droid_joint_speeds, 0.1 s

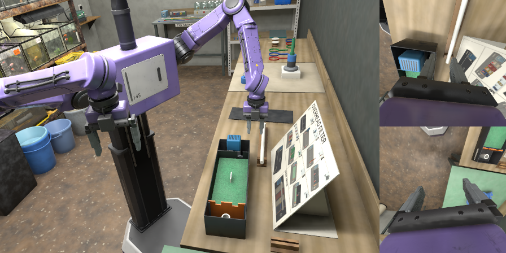R joints 155 71 46 119 74 121 -139, 400 -311 379, 0 0 -100, 64 76 0, 94. L joints 137 35 18 114 -48 -50 -4, 453 261 148, 0 -1 -100, 86 51 0, 38. Torso joints 835. Base. Camera 975 -567 791, -63 57 -53, 71 70 -10

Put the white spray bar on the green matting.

[0.01, 0.01, 0.00, 0.00, 0.00, 0.00, 0.00, 0.00, 0.06, 0.48, -0.47, -0.07, -0.33, 0.16, -0.48, 0.59, 0.000, 0.000, 0.000, 0.00]
